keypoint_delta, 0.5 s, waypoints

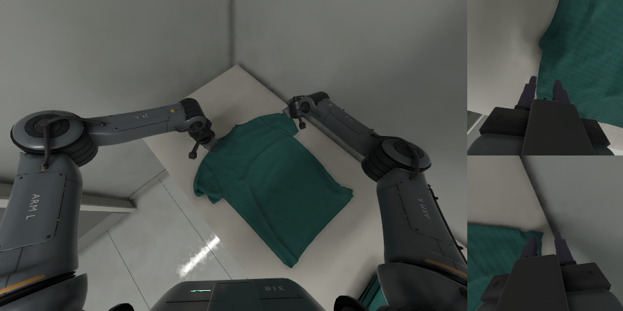R 307 678 531, 22 77 60, 77 -51 37, 37. L -113 681 304, 5 100 7, 81 0 -59, 36. Base. Camera 753, 0 93 36, 100 0 0

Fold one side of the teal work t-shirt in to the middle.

R500387501500500500500500499 L500388501501499500501499500 B500500500
